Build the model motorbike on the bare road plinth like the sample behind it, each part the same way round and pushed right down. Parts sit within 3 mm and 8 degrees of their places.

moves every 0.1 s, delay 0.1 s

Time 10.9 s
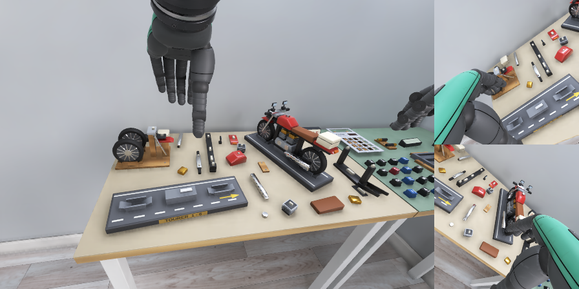C533 R575529297500600499476501597096t515488623i521606624m504606625r487607622l472604602e616509203 L491530315500600500524500403096t515512623i521394624m504394625r487393622l472396602e419502259

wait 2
R500499501500498500500
R500499504500496501500e506507510
R500500507500493502500e511513517
R499500510500490502500e513516523
R498500513500488502500e513518528
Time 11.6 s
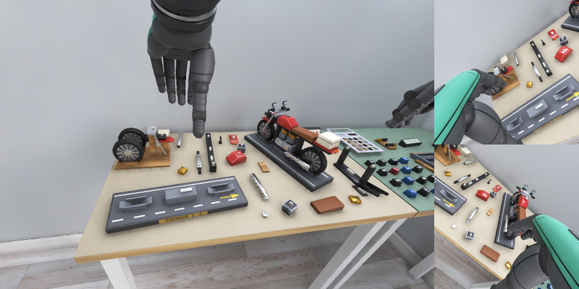C533 R575529300498600499466500594096t515488623i521606624m504606625r487607622l472604602e620514210 L491530315501600500524500403096t515512623i521394624m504394625r487393622l472396602e419502259

R496501515500486502500e513522535
R493502518501484502500e511524541
R490504520501482501500e508525545
R487505521500481501500e504525549
R483505521500480500500e499523551
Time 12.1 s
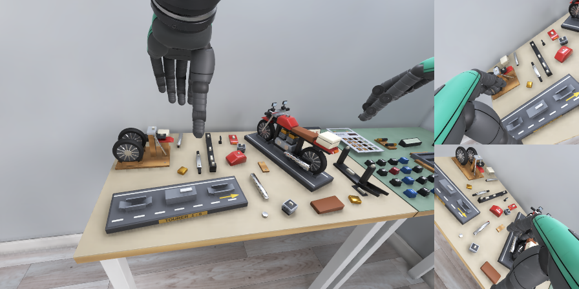C533 R569530311495600498436498577096t515488623i521606624m504606625r487607622l472604602e625527232 L491530315500600500524500403096t515512623i521394624m504394625r487393622l472396602e419502259

R479505521501480500500e494520551
R476505520501480499500e490518549
R475504518501481499500e486514546
R475503516501482498500e485511541
R476503513501484498500
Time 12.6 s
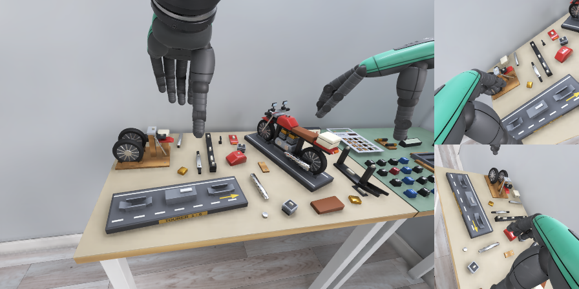C533 R558532320498600499414499551096t515488623i521606624m504606625r487607622l472604602e620536258 L491530315500600500524500403096t515512623i521394624m504394625r487393622l472396602e419502259

R478502509501487498500
R483502506501490499500
R488500504501493499500 L500499499
R494500502
hold
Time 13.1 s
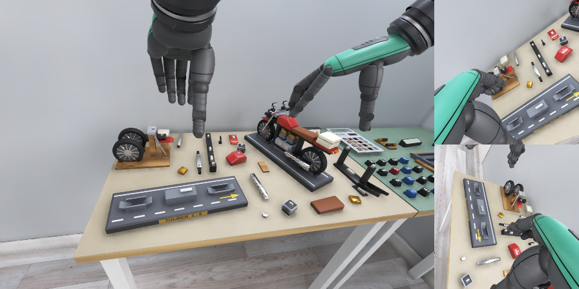C533 R550533324501600500407501536096t515488623i521606624m504606625r487607622l472604602e614538268 L491530315500600500524500403096t515512623i521394624m504394625r487393622l472396602e420502259

hold
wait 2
Ri501500500r500495501
Rm501500500r500472499l501485506
Ri502500500m502500500r501440477l505454502
Rr502442452l507437477
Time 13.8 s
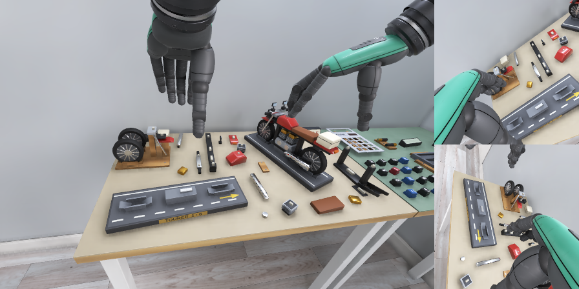C533 R550533324500600500407500536096t515488623i522605624m505606625r485572619l473584609e614538268 L491530315500600500524500403096t515512623i521394624m504394625r487393622l472396602e419502259

Rr505468448l506454454
Rr502494469l504483458
Rr500500489l501499481
Rl500501494
R500501500500499500500t500504501i500493501m500496500r500500498l501501497 L496500498500501500500
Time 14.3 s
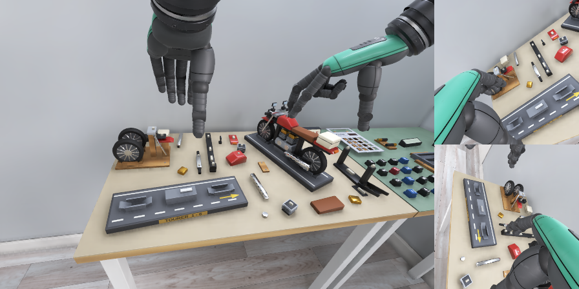C533 R550533324500600500407500537096t515488623i523606624m506606625r490540567l478538562e614538268 L491530315500600500524500403096t515512623i521394624m504394625r487393622l472396602e419502259

R498507503499498500500t500510501i500487501m500490500r500500499 L486500495500503500500
R497513505499497499500t500511501i501486501m500488500 L474500491500506500500
R495516507499496499500t500513500i501489500m500488500 L461501488500510500500
R495518508499495499500t500512500i500489500m500488500 L453501485500513500500
R495522510498494498500t500512500i500489500m500488500 L449501483499515500500e451518467
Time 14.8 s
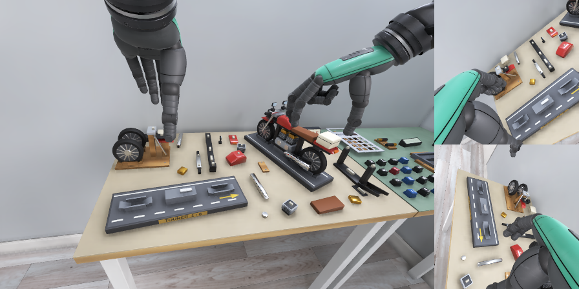C533 R549539326501600498405502531072t515502624i524588626m506592625r490540566l479539560e613540270 L478530311500600501512501401096t515512623i521394624m504394625r487393622l472396602e402508251

R494525511498493498500t500513500i500489500m501488500 L448501482499517500500
R494526511498491497500t500512500i500488500m501488500 L449501483499518500500
R494526512498490497500t500510500i500495500m500488500 L449501483499519500500
R494527512498490497500t500508500i500494500m500495500 L449501483500519500500
R494527512498490497500t500502500m500496500 L449501484500519500500e476521457
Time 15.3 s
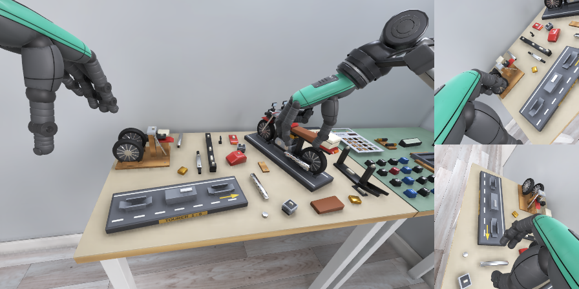C533 R546554333507600494401508514036t515521624i524573626m506572625r490540566l479539560e608545276 L447531301501600500476501403096t515512623i521394624m504394625r487393622l472396602e381521230

R494526511498490497500t500503500m500498500 L449501484499519500500e482517458
R494527511498490496500t500505499i499496499m500495499r500500499 L449501483499519500500
R494527511498490496500t500501500i500500499m500499500r499500500 L448502483500518500500
R493526512498490496500i500501500r499500500 L449501484500517500500
R493526512499490497500t500499500e485504512 L453501485500514500500
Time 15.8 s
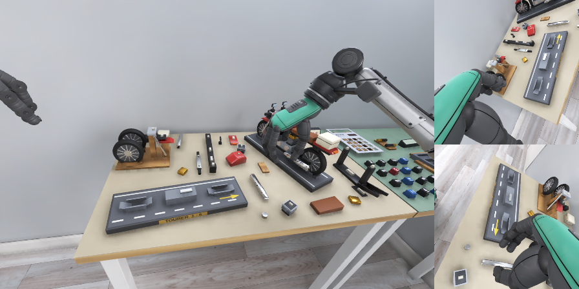C533 R543569340515599492401515495030t515524624i524569625m506569625r490540566l479539560e599549283 L419532292501600500445501417096t515512623i521394624m504394625r487393622l472396602e374530210

R494526512499491497500 L459501487500511501500
R494527511499491496500r501500500 L468501489500508501500
R494526511499491496500 L479500492499505501500
R495524510499492497500 L490500497
R496521509500494498500 L497500500500501500500
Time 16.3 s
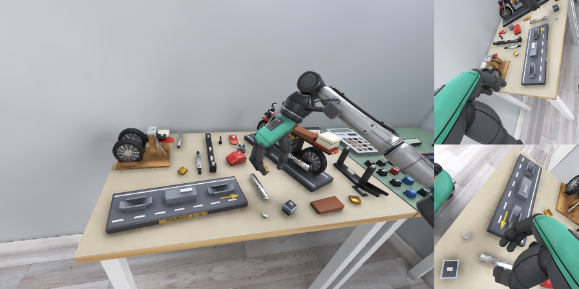C533 R540583346522597492405520478031t515524624i524570625m506570625r490540566l479539560e591552289 L404533288500600500434500424096t515512623i521394624m504394625r487393622l472396602e373532204

R496519508500495498500 L501500500
R496516507500496498500
R496514506500497499500
R498510504500498499500
R499505502
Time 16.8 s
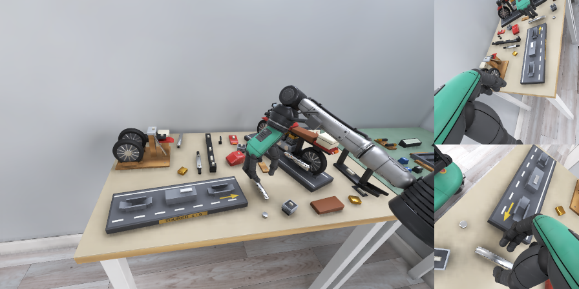C533 R538592349525596493407522471031t515524624i524570625m506570625r490540566l479539560e585554291 L404533288501600500434500425096t515512623i521394624m504394625r487393622l472396602e373532204

hold
hold
hold
hold
R500510500500499500500
R500520500
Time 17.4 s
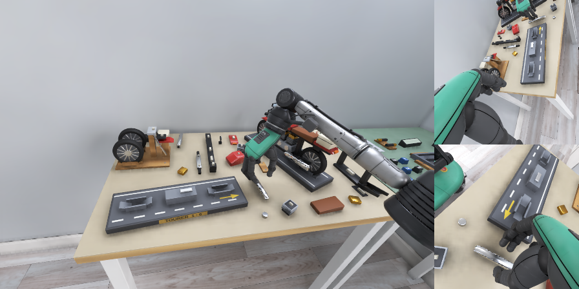C533 R538593350526596494407523470031t515524624i524570625m506570625r490540566l479539560e584555291 L404533288501600500434500425096t515512623i521394624m504394625r487393622l472396602e373532204

R500523500500499501500
R500518500
R500510500
R500503500
hold
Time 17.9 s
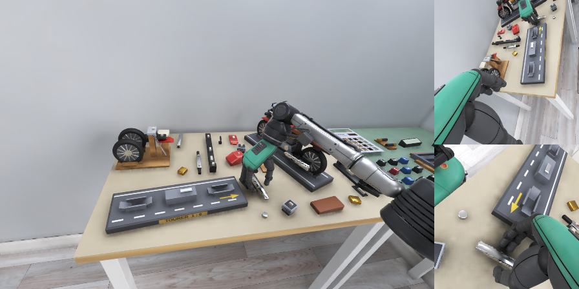C533 R537601350525597494407522470030t515524624i524570625m507569625r490540566l479539560e584558291 L404533288501600500434500425096t515512623i521394624m504394625r487393622l472396602e373532204

Rt500502500i500497500m500498500
Rt500504500i500495500m500496500
Ri500495500m500496500
Rt500503501i500495500m500496501
Rt500503501i500495500m500496501
Rt500504500i500495500m500495500
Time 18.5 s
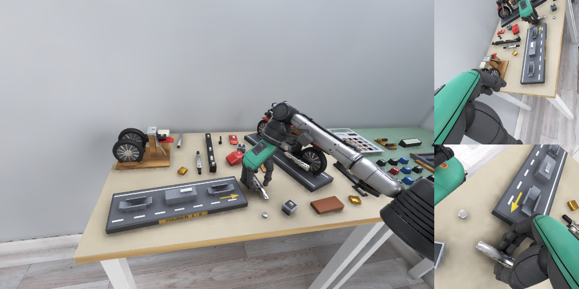C533 R537601350525597494407522470020t515528625i524564626m507564625r490540566l479539560e584558291 L404533288501600500434500425096t515512623i521394624m504394625r487393622l472396602e373532204

Rt500506500i500494500m500494500
Rt500506500i500494500m500494500
Rt499500500i500496500m500499500
Rt500507497i499497498m500497498
Rt501515495i499495498m499495497r500500497l500500497
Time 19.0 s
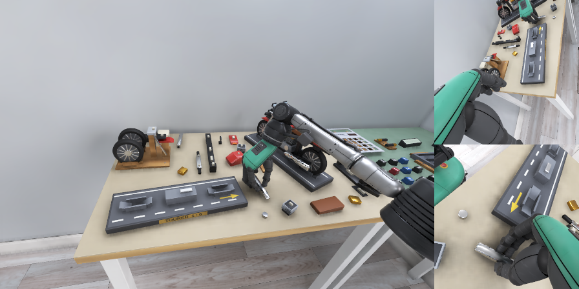C533 R538601350525597494407522470012t515531625i524557626m507559626r490540566l479539560e584558291 L404533288501600500434500425096t515512623i521394624m504394625r487393622l472396602e373532204

Rt502520493i498493497m499492496
Rt502518494r500500497
Ri498491497m500491496r500500497l501500498
R500499500l501501498
R500493500r499500497l501501498
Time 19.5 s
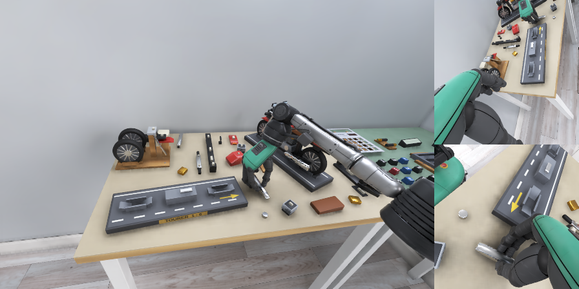C533 R538601350525597494407522470010t515533624i523558626m507559625r491540561l479540555e584558291 L404533288501600500434500425096t515512623i521394624m504394625r487393622l472396602e373532204

R500487500r499500497l500500498
R500483499
R500482499r500501497l500500498
R500487500e501492502
hold
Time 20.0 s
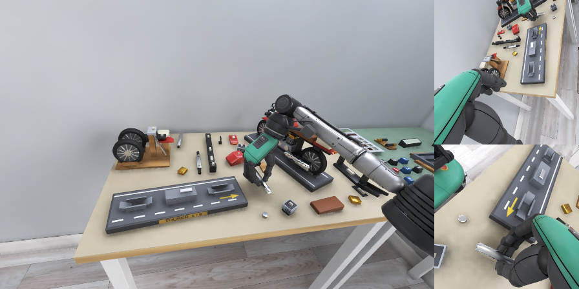C533 R537594350525597494407522470010t515533624i523558626m507559625r490540558l479540553e584555291 L404533288501600500434500425096t515512623i521394624m504394625r487393622l472396602e373532204

Rr500501499l500501499
hold
R500499500500501500500
R502494500500506500500r500502499l500501499
R505488501500513500500
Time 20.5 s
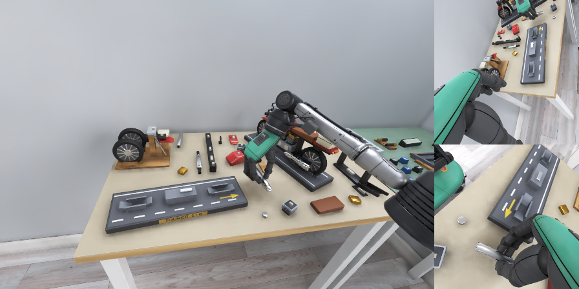C533 R538592350525597492406522476010t515533624i523558626m507559625r490542556l478542551e585554291 L404533288501600500434500425096t515512623i521394624m504394625r487393622l472396602e373532204

R507482502500522500500
R508478503500528501500
R509476503500532501500
R509477502500534501500
R509478502500536501500
